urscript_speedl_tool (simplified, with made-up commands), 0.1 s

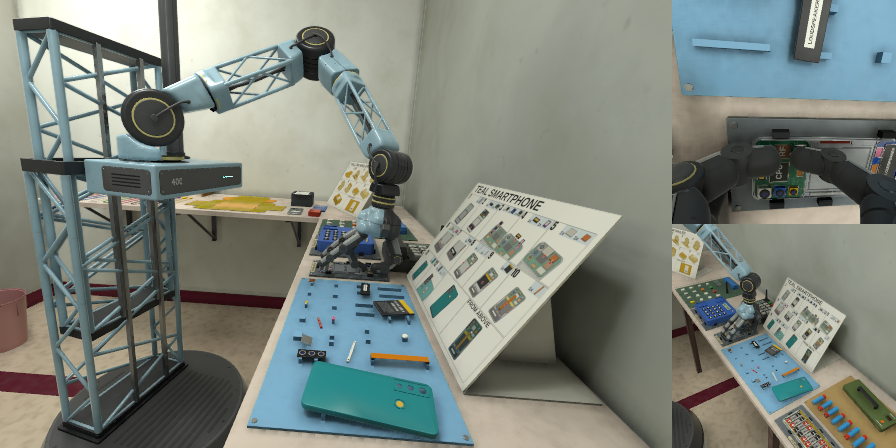R 106 303 784, -11 99 0, -99 -11 3, 7, tips 0 -15 155, 30 125 157, 0 16 160, -30 124 157. Camera 314, 1 22 97, 100 -6 0

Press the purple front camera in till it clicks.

speedl(in_tool([-0.002, 0.005, -0.054, 0.00, 0.00, 0.00]), a=5)
rq_move(221)
set_thumb([0.000, -0.026, 0.007])
set_index([0.000, 0.000, 0.000])
set_middle([0.000, 0.014, 0.000])
set_ring([0.000, 0.000, 0.000])
